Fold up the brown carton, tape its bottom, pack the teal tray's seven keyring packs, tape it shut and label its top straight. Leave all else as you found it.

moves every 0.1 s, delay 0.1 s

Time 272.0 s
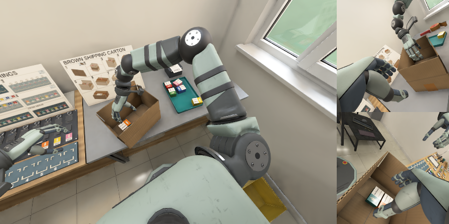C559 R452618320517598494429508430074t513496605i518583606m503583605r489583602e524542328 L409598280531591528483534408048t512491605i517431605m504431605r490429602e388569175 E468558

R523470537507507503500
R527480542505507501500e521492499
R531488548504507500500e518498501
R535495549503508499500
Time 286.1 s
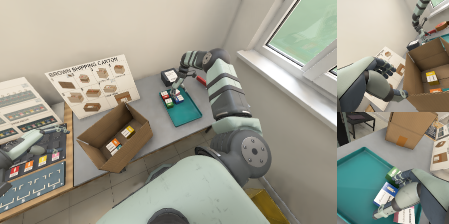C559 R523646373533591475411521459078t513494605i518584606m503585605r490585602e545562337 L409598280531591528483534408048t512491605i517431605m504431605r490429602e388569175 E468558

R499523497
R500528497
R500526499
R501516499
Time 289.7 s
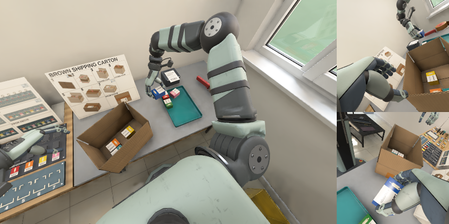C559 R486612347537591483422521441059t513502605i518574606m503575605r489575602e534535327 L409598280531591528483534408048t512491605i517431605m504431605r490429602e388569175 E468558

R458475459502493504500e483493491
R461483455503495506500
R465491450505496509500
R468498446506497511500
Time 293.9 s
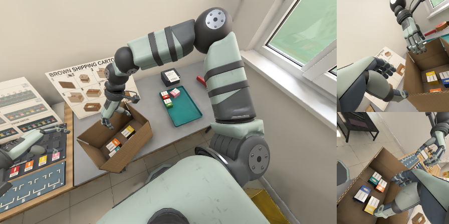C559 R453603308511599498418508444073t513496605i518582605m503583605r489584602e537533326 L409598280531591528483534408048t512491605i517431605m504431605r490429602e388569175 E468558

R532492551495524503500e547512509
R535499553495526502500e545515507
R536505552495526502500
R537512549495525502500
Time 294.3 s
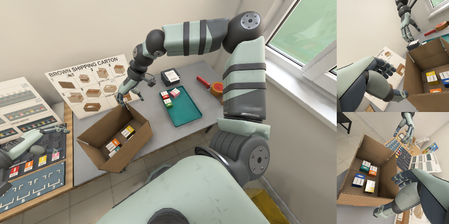C559 R464600327505599488404502473073t513496605i518582605m503583605r489584602e553537328 L409598280531591528483534408048t512491605i517431605m504431605r490429602e388569175 E468558

R538517548495524502500
R538522546495524501500
R539527544495523501500
R539529543495523502500
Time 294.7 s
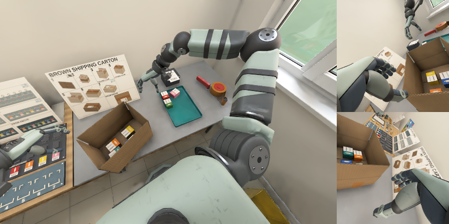C559 R480608348496598480401498510073t513496605i518582605m503583605r489584602e569546328 L409598280531591528483534408048t512491605i517431605m504431605r490429602e388569175 E468558

R540529543495523502500
R540529542495523502500
R539530542496522502500e513524499
R536532540496521501500
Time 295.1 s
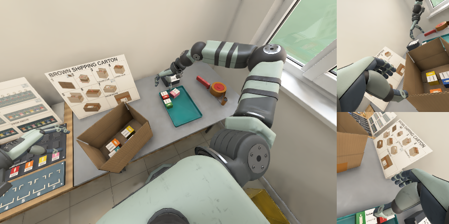C559 R499622369484595475412498548073t513496605i518582605m503583605r489584602e581558327 L409598280531591528483534408048t512491605i517431605m504431605r490429602e388569175 E468558

R533535536496519501500
R526540528497516501500
R520543520498512501500
R511527510
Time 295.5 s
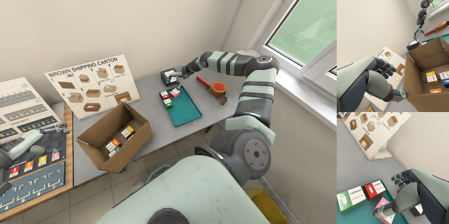C559 R511637383476594474426500568073t513496605i518582605m503583605r489584602e581564328 L409598280531591528483534408048t512491605i517431605m504431605r490429602e388569175 E468558

R503508502500502500500
hold
R499499498501500500500
R500499499
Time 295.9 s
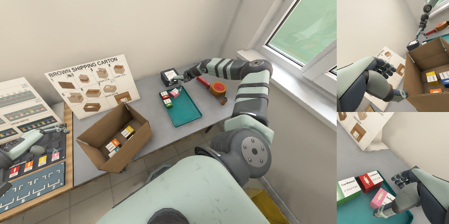C559 R514644386474593475430500572073t513496605i518582605m503583605r489584602e580567328 L409598280531591528483534408048t512491605i517431605m504431605r490429602e388569174 E468558

R501501499t499502500i500499500m500498500r500497501
R500511500500499500500t499505500i500496500m500495500r500493501
R499522500500498500500i500496500m500495500
R499527499i500496500m500496500
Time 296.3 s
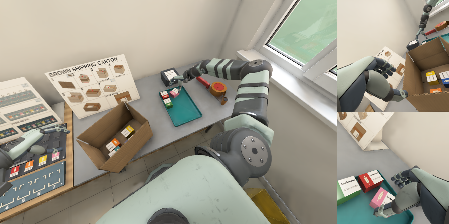C559 R514646386474593475430500571069t513498605i518581606m503581605r489581602e579568329 L409598280531591528483534408048t512491605i517431605m504431605r490429602e388569175 E468558

R500525499t500504500
R501515499t500501500i500499500
Rt500502500i500499500m500499500
R500499499t500499500
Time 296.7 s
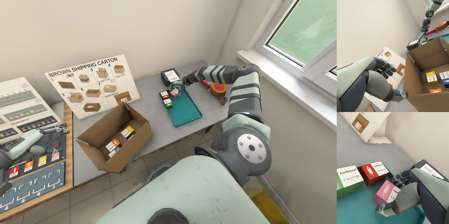C559 R514656386475593474429500570061t512503605i518577606m503577605r489577603e576573331 L409598280531591528483534408048t512491605i517431605m504431605r490429602e388569174 E468558

hold
Rt500501500i500499500m500498500
Rt500504500i500496500m500495500r500496500
Ri500496500m500495500
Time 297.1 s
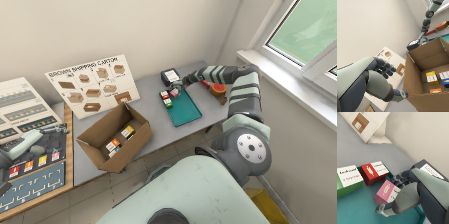C559 R514656386475593475429500570060t512503605i518576605m503575605r489577603e576573331 L409598280531591528483534408048t512491605i517431605m504431605r490429602e388569175 E468558

Rt500504500i500496500m500495500r500496500
Rt500504500i500496500m500495500r500496500
Rt500504500i500496500m500495500r500496500
Rt500504500i500496500m500495500r500496500
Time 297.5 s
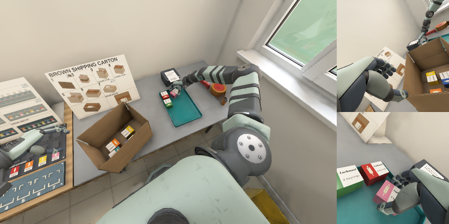C559 R514656386475593475429500570049t512508605i518571605m503569605r489571603e576573331 L409598280531591528483534408048t512491605i517431605m504431605r490429602e388569175 E468558

Rt500504500i500495500m500495500r500495500
Rt500504500i500495500m500498500r500495500
Rt500499500i500495500m500501500r500495500
Rt500502500i500499500m500499500r500494500
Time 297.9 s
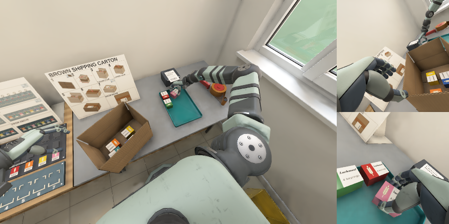C559 R514656386475593475429500570043t512510605i518566606m503566605r489566603e576573331 L409598280531591528483534408048t512491605i517431605m504431605r490429602e388569175 E468558

Rt500508499i500497499m500497499r500499499
Rt501515498i500495499m500495499r500498499
Rt501517498i500493499
R500495499i500492499m500495499r500498500
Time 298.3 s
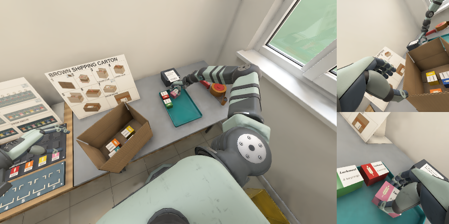C559 R514656386475593475429500570042t513511604i518565605m503565605r489565602e576573331 L409598280531591528483534408048t512491605i517431605m504431605r490429602e388569174 E468558

R498472497500498500500
R495449493500496500500t500515498
R488443485500491500500
R480449476500485500500e501479497
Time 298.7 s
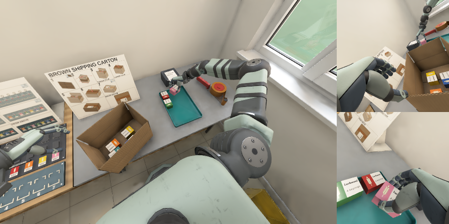C559 R512642384476593474426500567041t513511605i518565605m503565605r489565602e578567329 L409598280531591528483534408048t512491605i517431605m504431605r490429602e388569174 E468558

R472456468500479500500e492482501
R466462462500474500500
R462465458500471500500
R461466455499471500500
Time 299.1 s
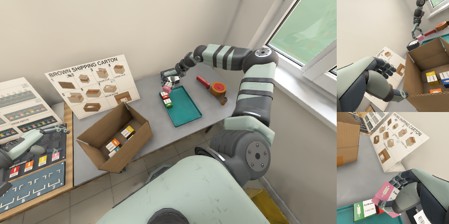C559 R499624369486594468408499539041t513511605i518565605m503565605r489565602e577558329 L409598280531591528483534408048t512491605i517431605m504431605r490429602e388569175 E468558

R460466455499471500500
R461467455500471500500
R461468454500471500500
R461470453501472500500
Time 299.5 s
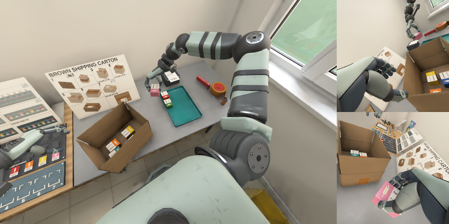C559 R482610350502594465400500495041t513511605i518565605m503565605r489565602e564548331 L409598280531591528483534408048t512491605i517431605m504431605r490429602e388569175 E468558

R462475452503474500500e460484498
R463482449505477501500t499515498r501498499e463487496
R464490446507480502500
R466496444510483502500
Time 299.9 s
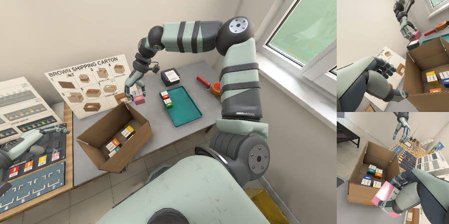C559 R465600329513595473409501459041t513511605i518565605m503565605r489565602e547539330 L409598280531591528483534408048t512491605i517431605m504431605r490429602e388569175 E468558

R467501442511485503500
R467504442511486504500
R470511447509487503500
R474519453506488502500e459503490
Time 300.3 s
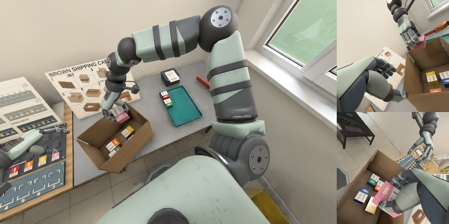C559 R450601304514599493421507439041t512511605i518565605m503565605r490565602e532533325 L409598280531591528483534408048t512491605i517431605m504431605r490429602e388569175 E468558

R479530461501490500500e460516495
R484541468496492498500
R489551474491493495500
R492556477488494494500
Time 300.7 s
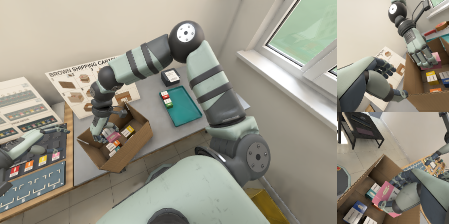C559 R441617288517598494431507428041t512511605i518565605m503565605r490565602e515538322 L409598280531591528483534408048t512491605i517431605m504431605r490429602e389569175 E468558

R494553481488495494500
R495548484490496495500
R497540489493498497500
R500532494496499498500
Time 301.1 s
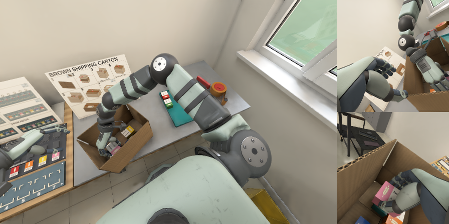C559 R438640280527594479437501423041t512511605i518565605m503565605r490565602e501557321 L409598280531591528483534408048t512491605i517431605m504431605r490429602e389569175 E468558

R501518498
hold
hold
hold
hold
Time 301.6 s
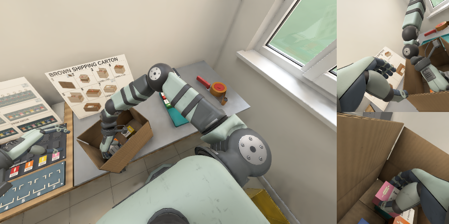C559 R438646279528593477437500422041t512511605i518565605m503565605r490565602e498564320 L409598280531591528483534408048t512491605i517431605m504431605r490429602e389569175 E468558

hold
R502499500
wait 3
Rt500508499i500496499m500497499r500499500
Rt499500500i500499500m500499500r500499500
Rt500499500i500501500m500501500r500501500
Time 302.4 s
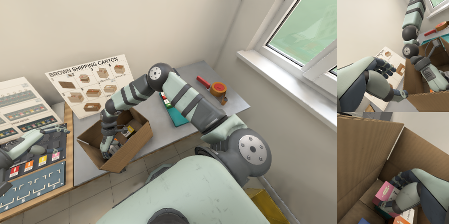C559 R438646279528593477437500422042t512510604i518565605m503565605r490565602e498564320 L409598280531591528483534408048t512491605i517431605m504431605r490429602e389569175 E468558

hold
Rt501500500i500502500m500502500r500502500
Rt500499500r500502500
Rt500496500i500505500m500505500r500505500
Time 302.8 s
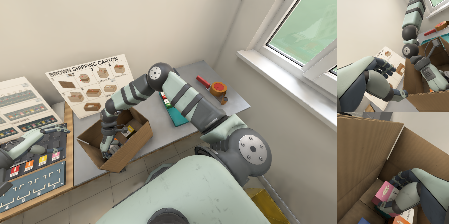C559 R438646279528593477437500422045t512509605i518567605m503567605r490567602e498564320 L409598280531591528483534408048t512491605i517431605m504431605r490429602e389569175 E468558

Rt500494500i500507500m500507500r500508500
R502500500t500496500
Rm500504500
hold
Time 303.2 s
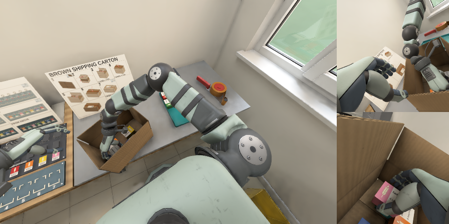C559 R438646279528593477437500422057t512504605i518574605m503574605r490575602e498564320 L409598280531591528483534408048t512491605i517431605m504431605r490429602e389569175 E468558

hold
R503485502502501502500
R505460508506502504500e517469507
R507442514509504505500e525456507
R509438517511505506500e529452503
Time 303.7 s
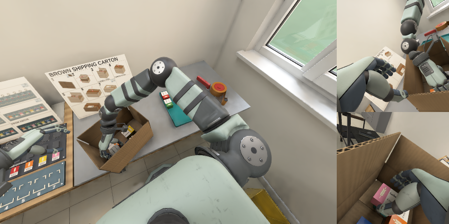C559 R439639281525595481436502424058t512504605i518574605m503575605r490575602e502558321 L409598280531591528483534408048t512491605i517431605m504431605r490429602e389569175 E468558

R511441521512505506500e531453499
R514447524512505506500e533459498
R517455529510505506500
R521464534507505505500
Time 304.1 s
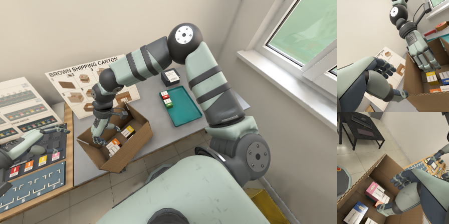C559 R443611292514599498429509431058t512504605i518574605m503575605r490575602e520535322 L409598280531591528483534408048t512491605i517431605m504431605r490429602e389569175 E468558

R525473541505505503500
R530482547503505503500
R533490550502505503500
R534495552501505502500
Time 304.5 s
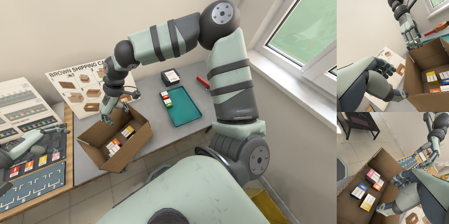C559 R454601311508600504423509437058t512504605i518574605m503575605r490575602e538530324 L409599280531591528483534408048t512491605i517431605m504431605r490429602e388569175 E468558

R534500553501505502500e531508507
R534507552501505503500
R533514550502506503500
R531520548502506502500
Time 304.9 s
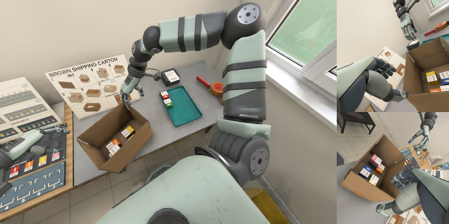C559 R467602332505600505418507443058t512504605i518574605m503575605r490575602e548533326 L409598280531591528483534408048t512491605i517431605m504431605r490429602e388569175 E468558

R530526547501506502500
R529532546501506503500
R528535545502506503500
R528536545502506503500
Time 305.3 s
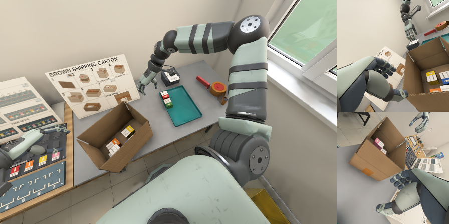C559 R480613353501600506413504450058t512504605i518574605m503575605r490575602e555539329 L409598280531591528483534408048t512491605i517431605m504431605r490429602e388569175 E468558

R527537544502506503500
R526539540502506503500
R522543534502505503500
R517547526501504502500
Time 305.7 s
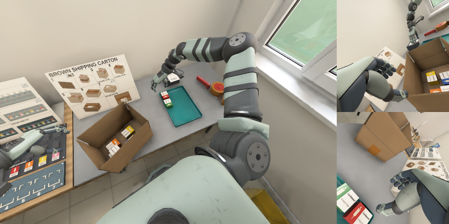C559 R491630372498600508409501459058t512504605i518574605m503575605r490575602e557551333 L409598280531591528483534408048t512491605i517431605m504431605r490429602e388569174 E468558

R511538516501502501500
R504518506501501501500
R501503500
hold
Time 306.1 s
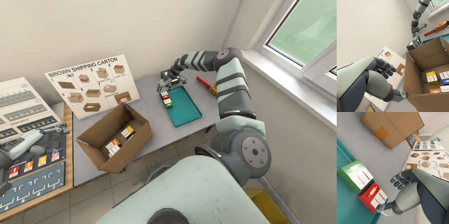C559 R496645380496599509408500462058t512504605i518574605m503575605r490575602e555562336 L409598280531591528483534408048t512491605i517431605m504431605r490429602e388569174 E468558

hold
hold
hold
R499500499
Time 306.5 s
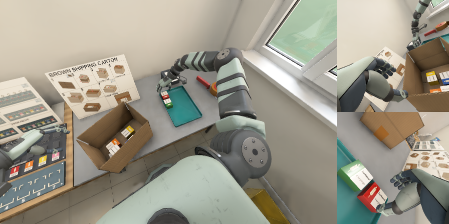C559 R496645380496599510407500462058t512504605i518574605m503575605r490575602e555562336 L409598280531591528483534408048t512491605i517431605m504431605r490429602e388569175 E468558

hold
hold
hold
R503511500t500498500i500503500m500502500r500502500
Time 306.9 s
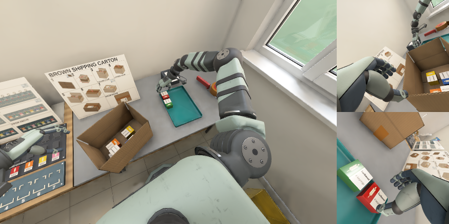C559 R496645380496599510407500462058t512504605i518574605m503575605r490575602e555562336 L409598280531591528483534408048t512491605i517431605m504431605r490429602e388569174 E468558

R504523501500501500500
R503528501
R502526500
R501516499
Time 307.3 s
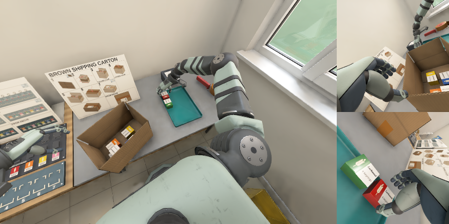C559 R497653381496599510407500463061t512502605i518577605m503576605r490576602e553567337 L409598280531591528483534408048t512491605i517431605m504431605r490429602e388569174 E468558

hold
hold
hold
hold
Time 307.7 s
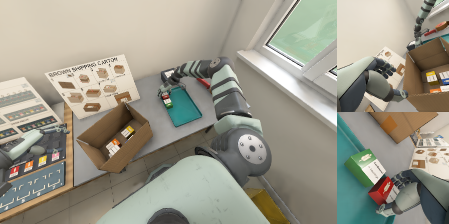C559 R497657381496599510407500463062t512502605i518577605m503576605r490577602e552570337 L409598280531591528483534408048t512491605i517431605m504431605r490429602e388569174 E468558

hold
Rt500503500i500496500m500496500r500496500
Rt500504500i500494500m500495500r500495500
Rt500504500m500495500r500495500
Rt500504500i499500500m500495500r500495500
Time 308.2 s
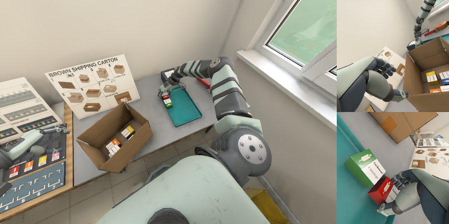C559 R497657381496599510407500463056t512505605i518574605m503573605r490573602e552570337 L409598280531591528483534408048t512491605i517431605m504431605r490429602e388569174 E468558

Rt500504500m500495500r500495500
Rt500504500i500502500m501500500r500495500
Rt500504500r500495500
Rt500504500r500495500
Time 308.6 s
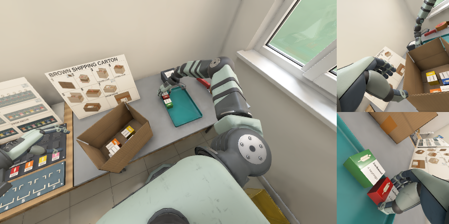C559 R497657381496599510407500463051t512509605i518575605m503571605r490567602e552570337 L409598280531591528483534408048t512491605i517431605m504431605r490429602e388569174 E468558

Rt500504500r500495500
Ri500496500m500498500r500501500
Rt500509499i500493500m500497500r500502500
Rt501514498i500491500m500495499
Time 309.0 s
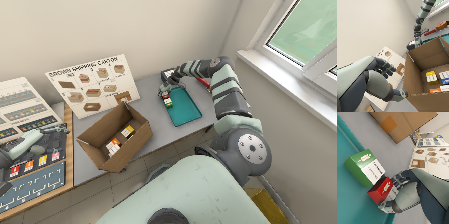C559 R497657381496599510407500463049t513511605i518573605m504571605r489566602e552570337 L409598280531591528483534408048t512491605i517431605m504431605r490429602e388569174 E468558

R500486498r500499500
R499461497500499500500t501513498i500492500m500493499e510476497
R495445491500498500500e512468495
R491444481500496500500t500513498r500497500
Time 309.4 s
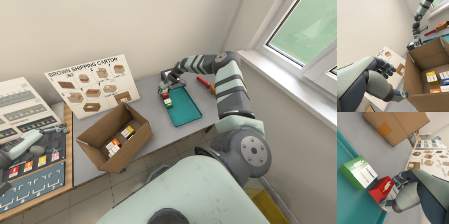C559 R496646379496599510407500462042t513514604i518569605m504568605r489568602e554565336 L409598280531591528483534408048t512491605i517431605m504431605r490429602e388569174 E468558

R485450473500494500500
R480456465500493500500t500514498
R477460460500491500500r501497499
R475462457500490500500
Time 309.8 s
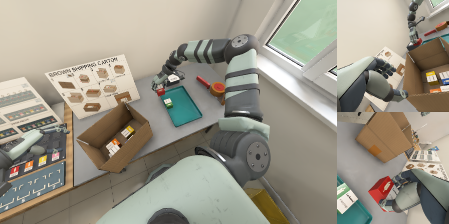C559 R487624365495599510412500452041t514514605i518569605m503568605r489567602e559547332 L409598280531591528483534408048t512491605i517431605m504431605r490429602e388569175 E468558

R474462456500490500500
R474462455499490500500
R474465455499491499500
R472469456499492499500e484485494
